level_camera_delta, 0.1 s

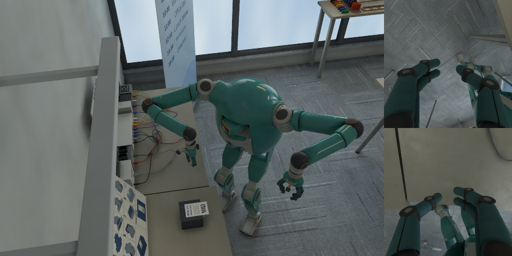R -72 1481 1285, 0 100 6, -33 -5 94, 21, tips 0 -20 145, 12 18 147, -12 18 147. L 379 1327 943, -5 100 3, -82 -5 56, 30, tips 0 24 145, 12 -23 146, -12 -23 146. Base. Camera 2312, -3 69 73, 100 5 0

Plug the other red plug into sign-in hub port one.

R500500501500500500501t500500500i500500500m500500500 L500499501500500500499t500500500i500500500m500499500 B473476510
